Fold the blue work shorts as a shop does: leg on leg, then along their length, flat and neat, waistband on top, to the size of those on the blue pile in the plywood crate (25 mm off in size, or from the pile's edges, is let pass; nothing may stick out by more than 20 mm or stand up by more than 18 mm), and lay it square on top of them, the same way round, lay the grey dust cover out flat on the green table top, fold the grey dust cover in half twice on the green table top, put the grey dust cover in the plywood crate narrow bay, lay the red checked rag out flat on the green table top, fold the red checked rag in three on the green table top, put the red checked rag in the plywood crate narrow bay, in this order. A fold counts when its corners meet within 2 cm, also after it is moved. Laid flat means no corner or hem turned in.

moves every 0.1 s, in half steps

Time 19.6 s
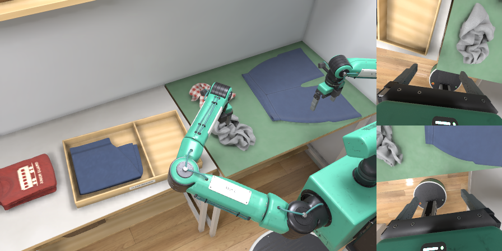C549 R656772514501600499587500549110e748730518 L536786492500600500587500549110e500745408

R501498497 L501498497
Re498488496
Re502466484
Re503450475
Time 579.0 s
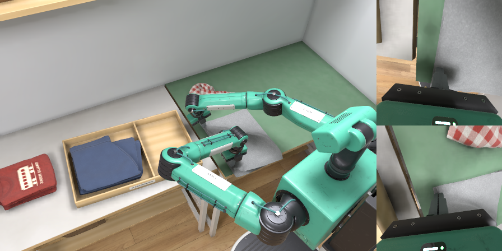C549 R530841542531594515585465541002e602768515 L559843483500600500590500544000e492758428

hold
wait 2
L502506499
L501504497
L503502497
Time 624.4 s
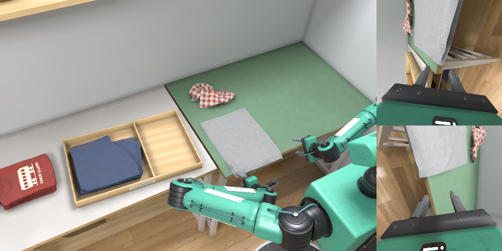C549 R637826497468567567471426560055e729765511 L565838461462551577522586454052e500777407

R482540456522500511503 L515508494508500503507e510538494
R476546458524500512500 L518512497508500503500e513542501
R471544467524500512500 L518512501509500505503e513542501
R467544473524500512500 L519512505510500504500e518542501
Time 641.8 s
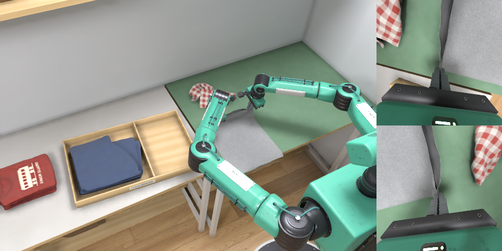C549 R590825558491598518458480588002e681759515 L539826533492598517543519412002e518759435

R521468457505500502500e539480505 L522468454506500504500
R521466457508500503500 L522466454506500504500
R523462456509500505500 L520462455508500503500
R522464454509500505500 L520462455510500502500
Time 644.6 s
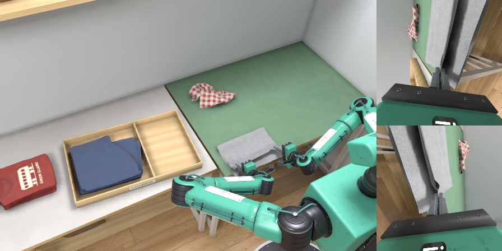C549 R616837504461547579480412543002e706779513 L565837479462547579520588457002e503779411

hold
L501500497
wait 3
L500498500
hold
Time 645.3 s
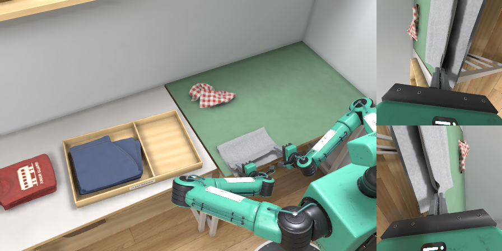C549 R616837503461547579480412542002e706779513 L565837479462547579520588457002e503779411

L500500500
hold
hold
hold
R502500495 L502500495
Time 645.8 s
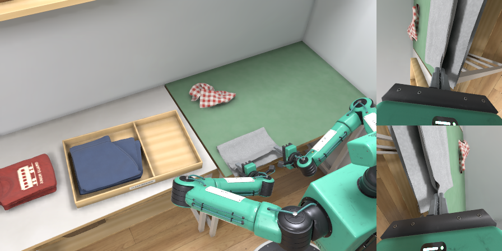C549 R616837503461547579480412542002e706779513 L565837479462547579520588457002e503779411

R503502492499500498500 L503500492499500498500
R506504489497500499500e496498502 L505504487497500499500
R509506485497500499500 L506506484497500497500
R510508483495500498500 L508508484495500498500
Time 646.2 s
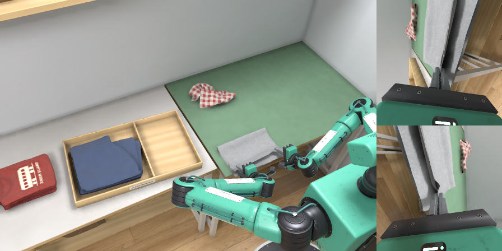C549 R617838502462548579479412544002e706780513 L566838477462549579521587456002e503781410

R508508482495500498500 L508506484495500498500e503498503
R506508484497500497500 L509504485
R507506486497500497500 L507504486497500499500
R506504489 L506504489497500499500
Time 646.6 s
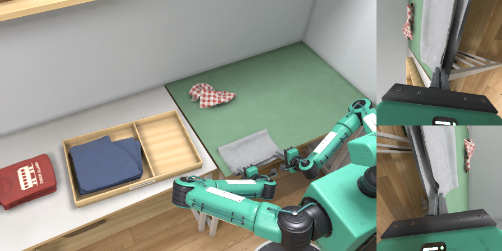C549 R619840498463552577477415547002e706781512 L567840474463552577522586453002e503781411

R503502492 L503500492497500499500
L502500495
R501500497
hold
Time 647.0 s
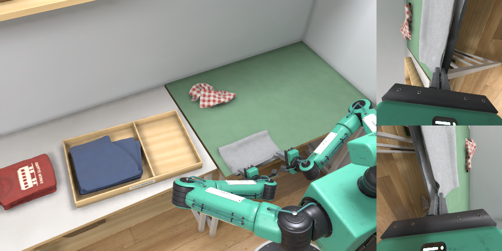C549 R619840498463552577477415547002e706781512 L568840473463553576523585452002e503781410

hold
R502498499498500501511 L500498500500500500511
R501498497
R501498497500500500500 L501496497
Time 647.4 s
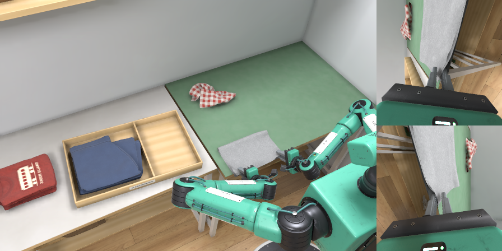C549 R619840498463553576477415548013e706781512 L568840474463553576523585452013e503781410

R501498497
hold
R501496497 L501498497
R503496497 L502496495
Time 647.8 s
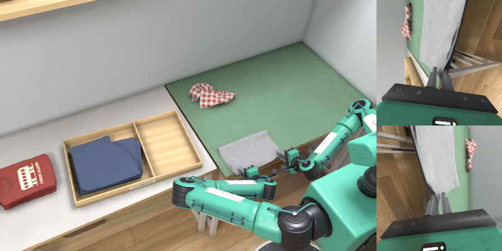C549 R619840497463553576477415548013e706781512 L568840473463553576523585452013e503781410

R504494494 L504494494
R503492492 L503492492
R504490490 L504490490
R506488484500500500508 L507490486500500500508
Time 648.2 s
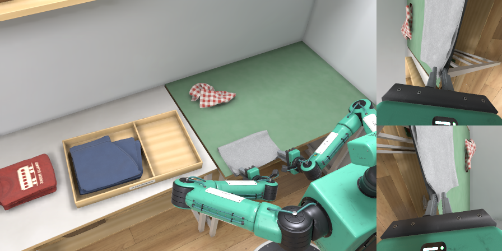C549 R620839496463553576477415548014e706781512 L568838472463553576523585452015e503781410

R512486476503500501500 L511490480503500501500
R515488468505500502512 L514490470505500502513
R516494465508500503500e485516495 L515494468508500503500
R512498467510500504507e481520495 L516500470510500504506e513520510
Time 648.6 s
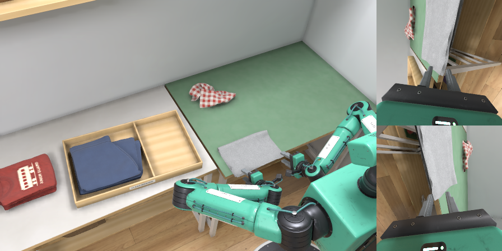C549 R623837490462549578479413544041e705784511 L571837466463549578522587456040e504784410

R509504475511500506500e480522493 L512504476511498506500
R508506482509502505500 L509504481509500505500
R506504489505500502500 L506504489505500502500
R501500493503500501500
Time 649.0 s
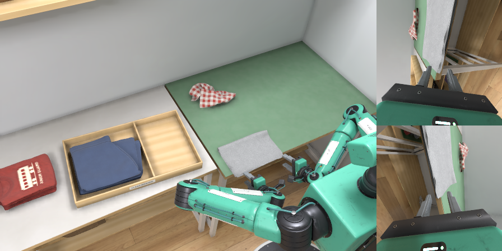C549 R624838486461544581481410539041e702787510 L573838463461544581519590460040e506787412

L501498497
hold
hold
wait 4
R502500499500500500503 L502500499501500502503
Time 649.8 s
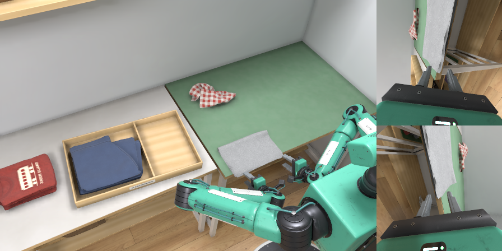C549 R624838486461544581481410539041e701788510 L573838463461544581519590460040e506787412

R502502499e507506497 L502502499e501508493
R502506499503500501505e512516493 L502506499503500501505e500516485
R500512500505500502500e512524488 L499512498505500502500e501522482
R498516501508500503505e510528487 L498516501508500503506e501526482
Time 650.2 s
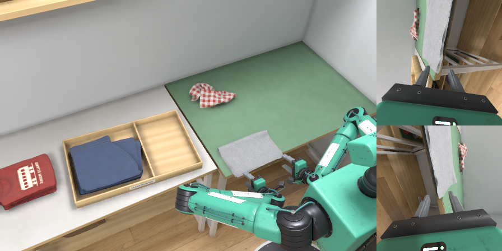C549 R624840487461541582482409537054e703791509 L573840463460541582518591463054e507790410

R498520501508500503500e510530487 L500518500508500503500e503528481
R498520501508500503504e512528486 L500516500508500503504e503528481
R500516500508500503500e512526486 L500516500508500503500e503526481
R499514498506500504500e512524488 L500512500506500504500e503522481
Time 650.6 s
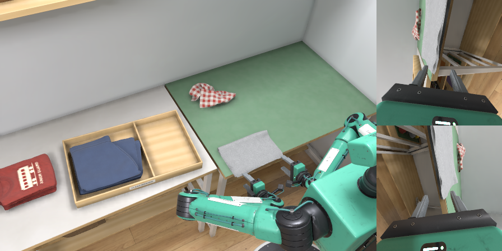C549 R623844487460536584484407532058e705797506 L572844463459536584516593468058e508796406

R500510500e512520488 L500510500505500502500e501520482
R500506500503500501500e513516490 L500506500e499516483
Re510510494
R502500499503500501503 L501500497500500500503
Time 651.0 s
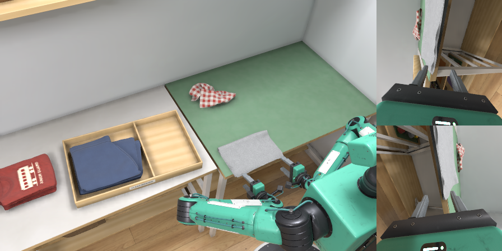C549 R623845487459534585485406531058e707800504 L572845464459534585515594469058e508800403

hold
R502500499500500500500
hold
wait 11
R495498509 L496496510
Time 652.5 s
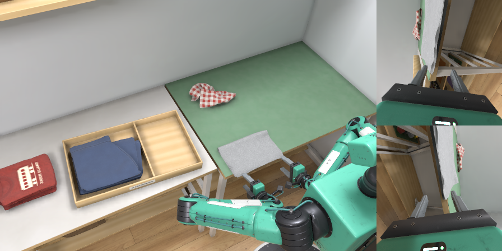C549 R623846487459534585485406531061e708801504 L572845463459535585515594469061e508800403

R489498520 L490496524
R487498525 L486496530
R488498524 L487496527500500500497
R489498522 L489496522
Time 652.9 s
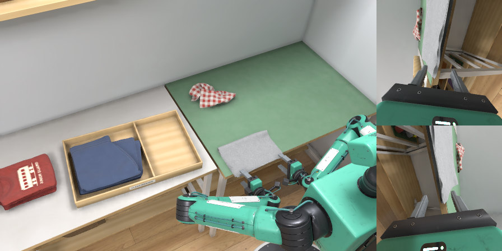C549 R621846492459534585485406531061e708799505 L570845469459535584515594469060e507798403

R491496519500500500497 L491496519
R491498515500500500497e497488508 L492496516
R492498516e497486508 L494494516
R492498516e499488507 L493496514
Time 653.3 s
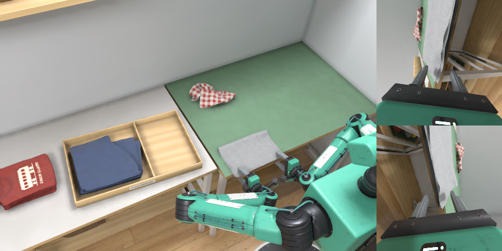C549 R619845496459534585485406531058e708797506 L568844473459534584515594469058e506796403

R494496516500500500491 L495496513500500500488
R498494505 L498494505
R503490497500500500491 L502492499500500500488
R504488490 L502490495
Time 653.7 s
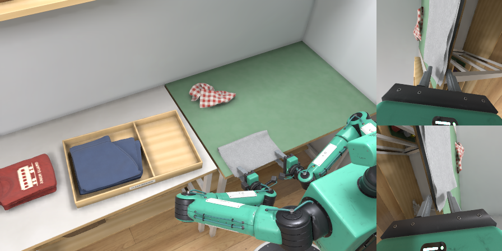C549 R618845498459534585485406531040e708795506 L567843475459535584515594469036e506795404

R504488490500500500492 L504490494501500502493
R503490492 L502490495
R503492497500500500492 L503492497500500500493
R502492499 L501492497e498492505
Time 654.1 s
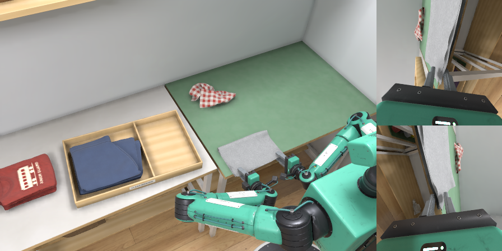C549 R618843497459534585485406531024e708795506 L567842474459534584515594469022e506795404

R500492500 L501494497
R499494498 L501496497
R501496497
hold
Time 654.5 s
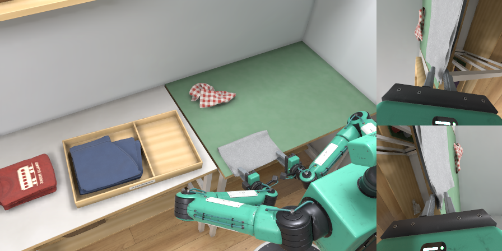C549 R618842496459534585485406531024e708795507 L567841474459534584515594469022e506794404

R502498499500500500494 L501498497500500500494
R500498500
L500500500
R500498500
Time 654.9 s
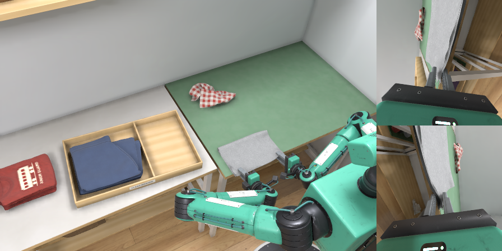C549 R618842497459534585485406531018e708795507 L567841474459535584515594469016e505794404

hold
R500498500501500502493 L502498499500500500494
hold
L502500499
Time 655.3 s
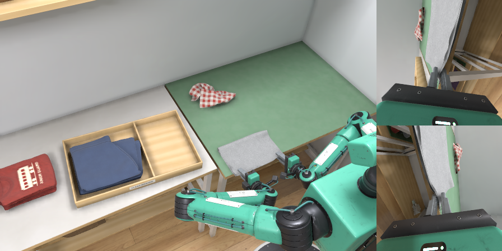C549 R618842497459534585486406531011e708795507 L567841474459535584515594469009e506794404

hold
R502500499500500500497 L499500498502500499497
hold
R501500497500500500495 L501500497500500500495
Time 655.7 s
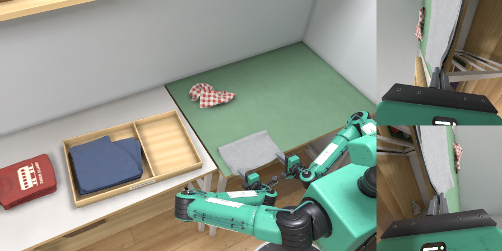C549 R618842497459534585486406531005e708795507 L567842474459534585515594469004e505794404

R501500497 L503500497
R501500497
R501500497
L501502497
hold
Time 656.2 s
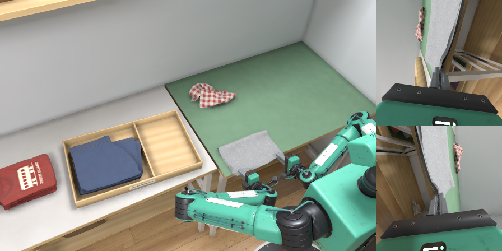C549 R618842497459534585486406531003e708795506 L567842474459534585515594469003e506794404

hold
L501500497
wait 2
R499490503497500497500 L500492500495500498500
R497480508491500493500 L499484503490500496500
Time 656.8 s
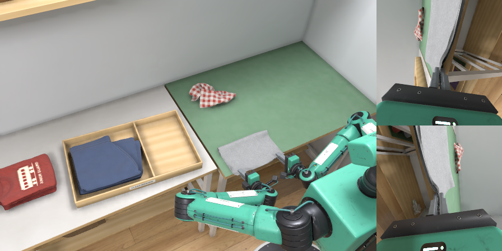C549 R618842497459535584485406532003e708795507 L567841474459535584515594469003e505794404

R495468513484500492500 L496472506482500492500
R494460516476500490500e512454519 L494462511476500488500
R492456518474500489500e510446520 L493454514475500487500
R492456518473500487500 L493454514476500488500
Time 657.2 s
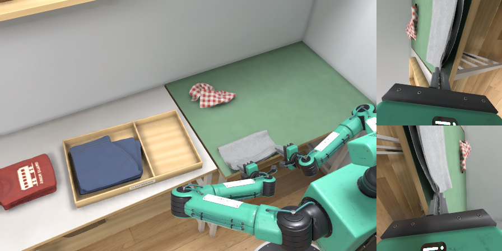C549 R616833501463552577478415547003e710786510 L566833476463553576523585453003e502786404

R493456520475500487500 L492456518474500489500
R492454518473500487500 L491456521473500487500e487444510
R492454518473500487500 L489456522473500487500e487444510
R493454520473500487500 L490456524473500487500e490448508
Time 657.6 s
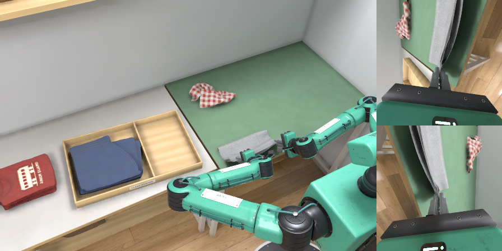C549 R615824505469569565470428562003e712776513 L564825481468569565530572438003e499776406

R493456520473500487500 L491456525473500487500e493452509
R493456520474500489500 L491456525476500488500e496454510
R495456519473500487500 L492456523473500487500
R493454520475500487500 L493454520473500487500
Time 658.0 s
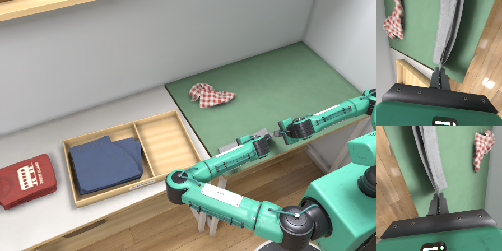C549 R613815510476583551464444575003e713767515 L562815487475583550536556426003e498766408

R492454523475500487500 L496454517473500487500
R493454525476498488500 L497454514476500488500
R494452526476492488500 L501452513478494488500
R493450529478488488500 L505452511479488487500
